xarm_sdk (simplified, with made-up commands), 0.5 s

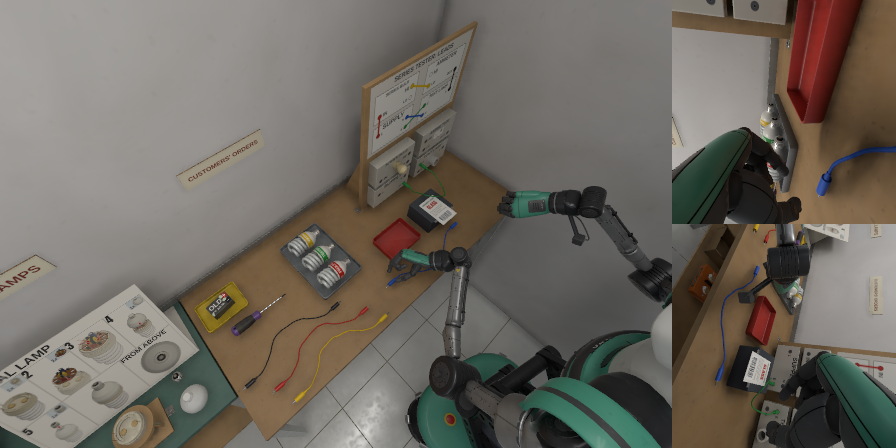R 511 -190 227, 65 -26 -71, 31 95 -6, 14, tips 15 26 125, 15 67 125, 6 43 74, -10 40 66, -21 39 59. L 544 179 57, -5 73 -68, -98 -17 -11, 14, tips 15 -26 124, 15 -68 125, 6 -44 74, -10 -41 66, -21 -40 59. Base. Camera 222 526 1053, 50 -23 -84, -47 -88 -4
right.set_servo_cartesian([511.0, -189.8, 227.2, -175.0, 44.1, 165.2])
right.set_gripper_position(124)
right.move_thumb(15.1, 26.1, 124.6)
right.move_index(15.4, 67.4, 125.2)
right.move_middle(6.3, 43.0, 74.0)
right.move_ring(-9.7, 40.3, 66.2)
right.move_little(-21.3, 39.2, 59.4)
left.set_servo_cartesian([544.3, 179.3, 57.2, -170.8, 46.6, -73.7])
left.set_gripper_position(127)
left.move_thumb(14.9, -26.4, 124.3)
left.move_index(14.9, -68.0, 125.2)
left.move_middle(6.1, -43.6, 74.1)
left.move_ring(-9.9, -40.6, 66.3)
left.move_little(-21.1, -39.5, 59.4)
base.move(0.0, 0.0, 0.0)

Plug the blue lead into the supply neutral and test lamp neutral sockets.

right.set_servo_cartesian([510.9, -189.7, 227.2, -175.0, 44.1, 165.2])
right.move_thumb(15.3, 26.2, 124.6)
right.move_index(15.2, 67.4, 125.1)
right.move_middle(6.6, 43.4, 73.4)
right.move_ring(-9.8, 40.4, 65.7)
right.move_little(-20.7, 38.9, 59.5)
left.set_servo_cartesian([543.0, 179.1, 37.5, -170.8, 46.6, -73.3])
left.set_gripper_position(129)
left.move_thumb(14.6, -26.6, 124.3)
left.move_index(14.7, -67.8, 125.3)
left.move_middle(5.7, -42.9, 73.6)
left.move_ring(-9.9, -40.7, 65.9)
left.move_little(-20.8, -39.5, 59.4)
base.move(-0.1, 0.0, 0.0)
